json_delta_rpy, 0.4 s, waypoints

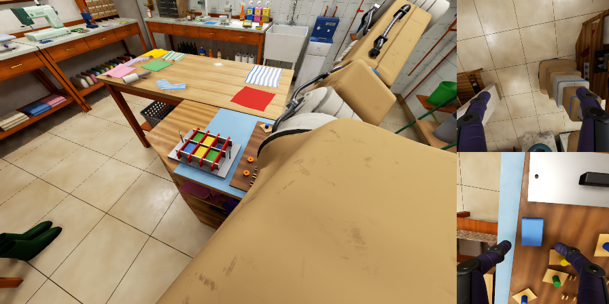R -33 -760 99, 1 1 -100, -26 96 1, 66, tips 0 -41 146, 0 41 147. L 330 335 340, 0 0 -100, 0 -100 0, 126, tips 0 75 146, 0 -74 147. Base. Head -60 50. Camera 53 -69 567, 32 -55 -77, -87 -50 0

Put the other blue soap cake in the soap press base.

{"right": {"position": {"x": -0.8, "y": -1.7, "z": -13.1}, "rotation": {"roll": -0.5, "pitch": 0.1, "yaw": -0.1}, "grip": 0.53, "thumb": {"thumb_x": 0.0, "thumb_y": 0.1, "thumb_z": 0.0}, "index": {"index_x": 0.0, "index_y": 0.3, "index_z": 0.0}}, "left": {"position": {"x": 0.1, "y": 0.6, "z": -0.2}, "rotation": {"roll": 0.1, "pitch": 0.0, "yaw": 0.0}}}
